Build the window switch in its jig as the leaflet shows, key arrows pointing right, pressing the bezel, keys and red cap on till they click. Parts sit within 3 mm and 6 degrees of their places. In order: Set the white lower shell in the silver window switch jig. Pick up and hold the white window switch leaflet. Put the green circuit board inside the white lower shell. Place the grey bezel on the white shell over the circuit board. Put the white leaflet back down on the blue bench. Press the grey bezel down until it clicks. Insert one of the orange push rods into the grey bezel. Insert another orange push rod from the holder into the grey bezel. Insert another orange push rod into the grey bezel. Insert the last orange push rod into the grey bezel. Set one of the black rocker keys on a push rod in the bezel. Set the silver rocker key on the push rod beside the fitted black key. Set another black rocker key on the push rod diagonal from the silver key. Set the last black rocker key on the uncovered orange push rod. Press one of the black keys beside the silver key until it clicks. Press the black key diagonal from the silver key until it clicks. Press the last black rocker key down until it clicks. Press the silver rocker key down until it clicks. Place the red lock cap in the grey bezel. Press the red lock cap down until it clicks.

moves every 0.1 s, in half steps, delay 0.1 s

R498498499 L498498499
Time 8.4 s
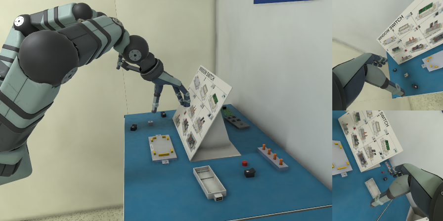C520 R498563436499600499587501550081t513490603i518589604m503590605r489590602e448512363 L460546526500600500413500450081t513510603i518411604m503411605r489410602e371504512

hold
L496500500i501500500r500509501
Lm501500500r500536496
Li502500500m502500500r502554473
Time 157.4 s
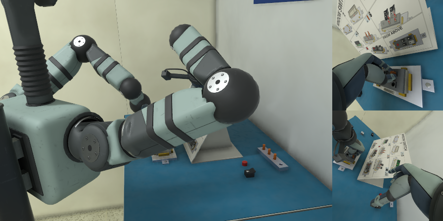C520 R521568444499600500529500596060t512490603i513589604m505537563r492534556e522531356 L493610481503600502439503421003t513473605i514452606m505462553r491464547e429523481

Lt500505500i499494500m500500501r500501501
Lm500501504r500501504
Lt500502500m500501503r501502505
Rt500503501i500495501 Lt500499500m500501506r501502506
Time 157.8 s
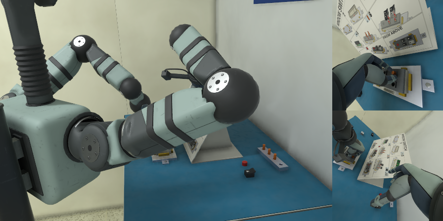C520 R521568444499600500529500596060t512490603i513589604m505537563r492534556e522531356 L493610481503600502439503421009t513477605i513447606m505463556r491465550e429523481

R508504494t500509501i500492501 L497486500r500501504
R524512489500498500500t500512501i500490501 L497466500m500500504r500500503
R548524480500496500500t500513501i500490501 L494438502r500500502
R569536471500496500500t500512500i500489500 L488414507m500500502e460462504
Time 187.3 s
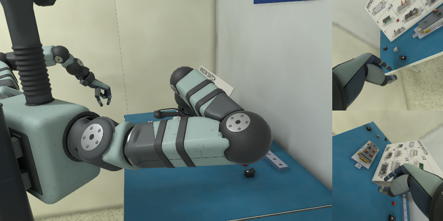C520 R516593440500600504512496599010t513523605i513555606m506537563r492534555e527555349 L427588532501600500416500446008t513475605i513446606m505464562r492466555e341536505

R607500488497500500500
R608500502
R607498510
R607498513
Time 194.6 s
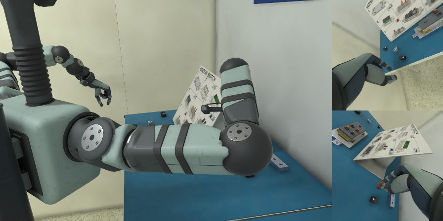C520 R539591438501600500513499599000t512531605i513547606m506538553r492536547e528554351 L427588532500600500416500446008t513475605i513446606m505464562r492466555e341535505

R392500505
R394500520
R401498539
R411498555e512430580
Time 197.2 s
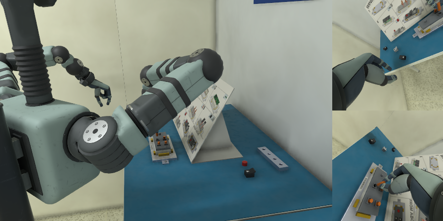C520 R485605489500600500513500599000t512531605i513547606m506538553r492536547e521531414 L427588533501600500416500446008t513475605i513446606m505464562r492466555e341535505

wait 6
R500500497501500502500
R500500497504500505500
R502502496
R500506497
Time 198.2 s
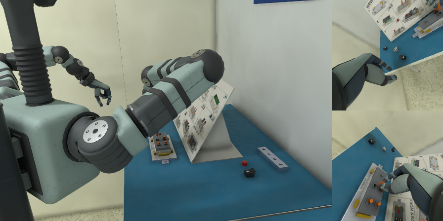C520 R485605489499600501513499599000t512531605i513547606m506538553r492536547e522531413 L427588533501600500416500446008t513475605i513446606m505464562r492466555e341535505

R500510497501500502500
R500512497
R500510497
R500510497
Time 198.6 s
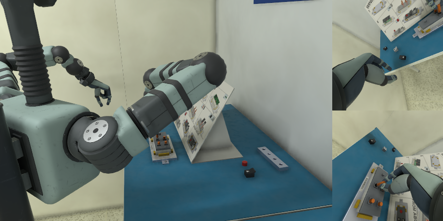C520 R485607488498600502513498599000t512531605i513547606m506538553r492536547e523533413 L427588533501600500416500446008t513475605i513446606m505464562r492466555e341535505

R500510497
R500510497
R499510498
R499510498
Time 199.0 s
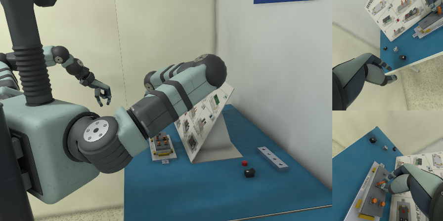C520 R485610488498600502513498599000t512531605i513547606m506538553r492536547e523534414 L427588533501600500416500446008t513475605i513446606m505464562r492466555e341535505

R500510497
R500510497e505516503
R500508497
hold
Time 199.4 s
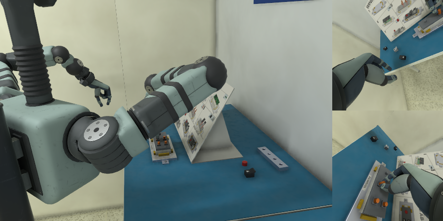C520 R485612488498600502513498599000t512531605i513547606m506538553r492536547e524537415 L427588533501600500416500446008t513475605i513446606m505464562r492466555e341536505

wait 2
Li500499500m500500501
Lt499507501i500491501m499499508
Lt499519501i501479501m499492525
Lt500529500i503473500m498469539
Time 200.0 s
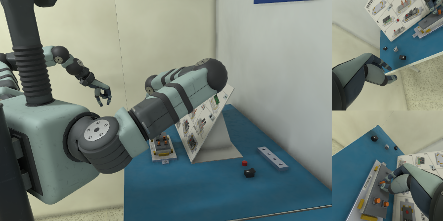C520 R485612488498600502513498599000t512531605i513547606m506538553r492536547e524537415 L427588533501600500416500446013t513478605i513441606m505464567r492466555e341536505

Lt500529497i506474497m500451533
Lm501460518
Li504492498m501475503
Lm501488500
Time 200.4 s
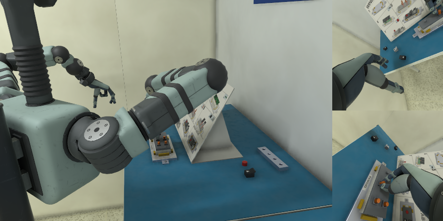C520 R485612488498600502513498599000t512531605i513547606m506538553r492536547e524537415 L427588533501600500416500446077t512507604i518414605m504422605r492466555e341536505

hold
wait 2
R500500497
hold
hold
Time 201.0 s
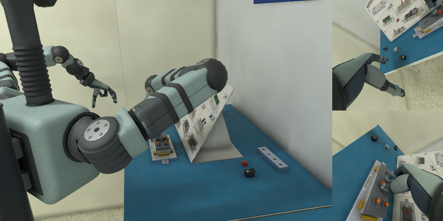C520 R485612488498600502513498599000t512531605i513547606m506538553r492536547e524537415 L427588533501600500416500446081t512511603i520411604m505410605r492466555e341536505

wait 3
Rt501505499i501495499
Rt499500500i500499500
Rt500499500i500501500
hold
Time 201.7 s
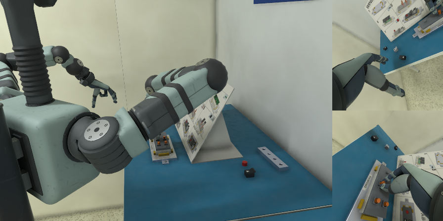C520 R485612488498600502513498599001t512530605i513548606m506538553r492536547e524537415 L427588533501600500416500446081t512511603i520411604m505410605r492466555e341536505

Rt501499500
Ri500501500
Rt500495499i499505499
Ri499506499m500501503r500499504
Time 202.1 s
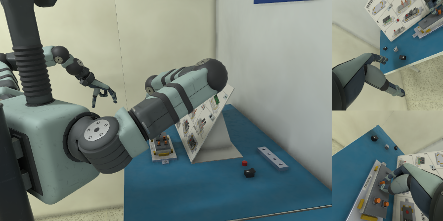C520 R485612488498600502513498599004t513528605i513549606m506538553r492536547e524537415 L427588533501600500416500446081t512511603i520411604m505410605r492466555e341536505

Rt500497500m500499505
Ri500502500m500497505r500499505
R500488497m499499505r500499505 L504502499500498500500t500491502i500506501m500504500
R500470497m499500504 L513508500500492500500t500487502i500510501m500507500
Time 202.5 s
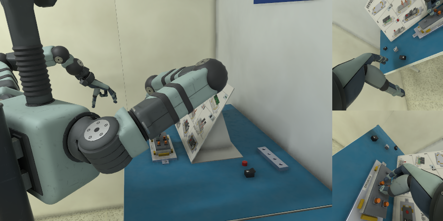C520 R485612488498600502513498599008t512524605i513554605m506536558r492534552e524537415 L427588533501600500416500445081t512511603i520411604m505410605r492466555e341536505

R500444497 L522520503500484500500t500485502i500512501m500510500
R499418496m500500502r500500501 L533530507500476500500t500488500i500511500m500511500
R499400496 L541536511501470502500t500491500i500511500m500511500
R499394496e483454475 L547540511501466502500t500498500i500504500m500511500
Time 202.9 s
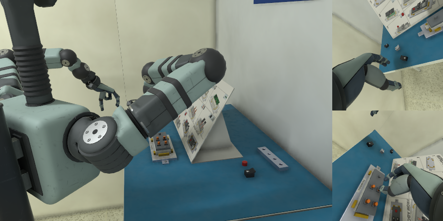C520 R485598488498600502513498599008t512524605i513554605m505536562r492534555e522530411 L433594535500600500425500434058t512494605i520426605m505422605r492466555e347533507

R502394493 L548542513500466500500t500497500i500504500m500505500
R509396485 L548542513500466500500t501500500i500500499m500501500
R523412464500502500500 L545542513500466500500t500495500i500502500m500500499r500500499
R545442437499506498500 L543538510502468499500t500501500m500502500r500499500
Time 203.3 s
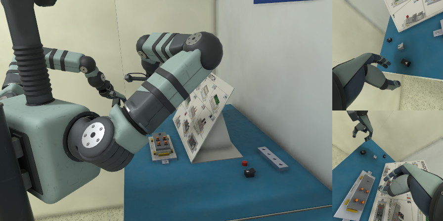C520 R488574485498600502514498599008t512525605i513554605m505536562r492534555e518519401 L444604539500600499447499415049t513491605i520430605m505429605r492466555e371528512

R560470420499508498500 L539532508502472499500t500500499m500501500r500500501
R568488414499510498500e530526415 L532526505500478500500t500496500i500503500m500503500r500500499
R568494411499510498500e528536415 L524520504500482500500t500499500i500501500m500501500r500501500
R566496413499508498500 L516514505500488500500
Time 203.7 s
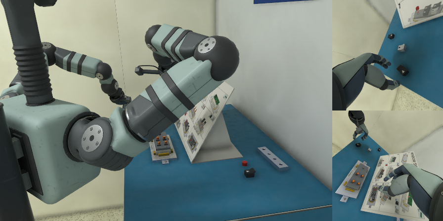C520 R502569467499600502520499598008t512525605i513554605m505536562r492534555e524523381 L452611540500600500463499407044t513489605i520433605m505431605r492466555e385530513

R563496415499508498500e508530413 L507508502500492500500i500499500r500500501
R560496418499508498500
R552496427499508498500 L499500498
R546498439497508500500
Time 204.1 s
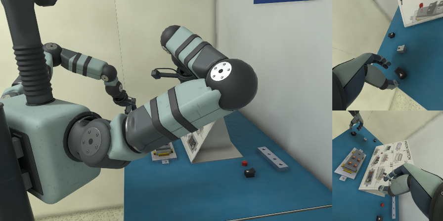C520 R514569451499600502525498597008t512524605i513554605m505536562r492534555e525529366 L453612541500600499467499406046t513490605i520432605m505431605r492466556e388530513

R536498455496506498500
R524496469
R512496480
R503498490500502500500
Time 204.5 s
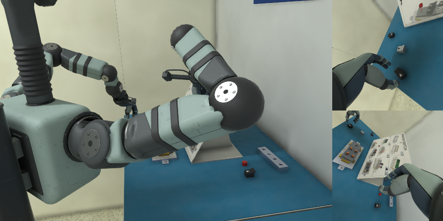C520 R522568442500600500529500596008t512525605i513554605m505536562r492534555e525535358 L453612541500600499467499406046t513490605i520432605m505431605r492466556e388530513

hold
hold
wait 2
R496498501 L497498500
hold
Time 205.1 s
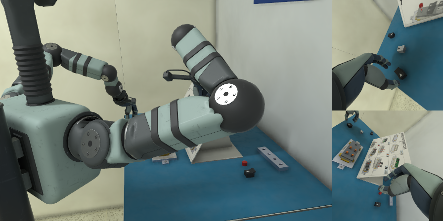C520 R522568442500600500529500596008t512525605i513554605m505536562r492534555e525536357 L453612541500600499467499406046t513490605i520432605m505431605r492466556e388530513

R496500501 L497500500
L497500500
hold
hold
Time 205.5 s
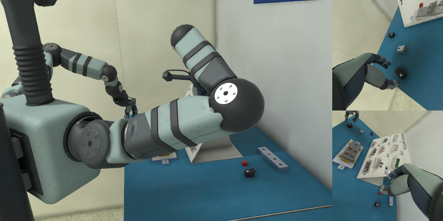C520 R522569442500600500529500596008t512525605i513554605m505536562r492534555e525536357 L453612541500600499467499406046t513490605i520432605m505431605r492466556e388530513

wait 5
L503510498
L508522497502500499500
L506532498
L502536499e513528510
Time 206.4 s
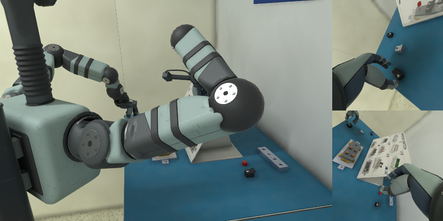C520 R522569442500600500529500596008t512525605i513554605m505536562r492534555e525536357 L454615541500600500467500406046t513490605i520432605m505431605r492466556e390531513

L499530498
L499522498
L499510498
hold
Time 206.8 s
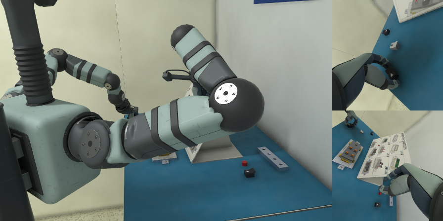C520 R522569442500600500529500596008t512525605i513554605m505536562r492534555e525536357 L455621541500600500467500406046t513490605i520432605m505431605r492466556e391536515

hold
Lt500497500i500503500m500503500
Lt500495500i500505500m500505500
Li500505500m500505500
Lt500495500i500505500m500505500
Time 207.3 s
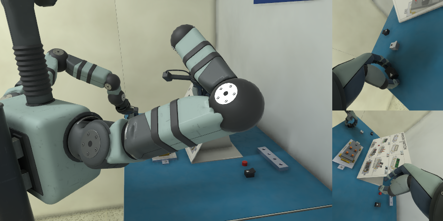C520 R522569442500600500529500596008t512525605i513554605m505536562r492534555e525536357 L455621541500600500467500406038t513486605i520436605m505435605r492466556e392536515

Lt500495500i500505500m500505500
Li500505500m500505500
Lt500495500i500505500m500505500
Lt500495500i500505500m500505500
